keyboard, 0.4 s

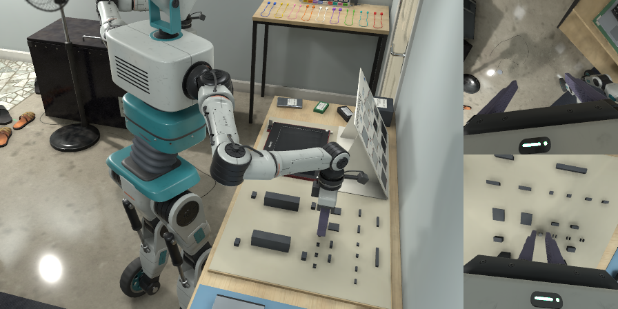R 280 958 987, 0 100 0, -26 0 -97, 25. L -190 854 1903, 0 100 0, 57 0 -82, 128. Base. Camera 1003, 1 58 82, 100 -1 0

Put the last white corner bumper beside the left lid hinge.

R> d1 f12
